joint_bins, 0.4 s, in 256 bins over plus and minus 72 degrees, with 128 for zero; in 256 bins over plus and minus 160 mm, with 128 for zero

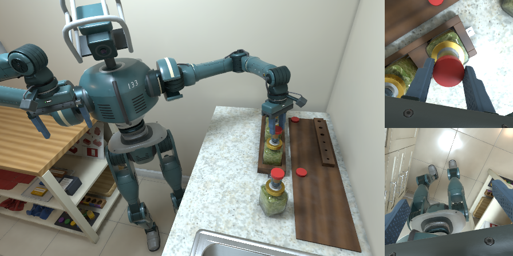R joints 144 41 -102 110 -44 99 -111, 321 -147 396, 0 0 -100, 0 -100 0, 110. L joints 82 94 -72 99 -90 93 19, 369 539 200, 12 3 -99, 25 -97 0, 39. Torso joints 486. Base. Camera 937 92 761, -77 16 -61, 29 95 -11

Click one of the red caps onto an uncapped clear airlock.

128 127 128 127 128 128 128 255 126 128 126 127 128 124 127 64 128 128 128 128
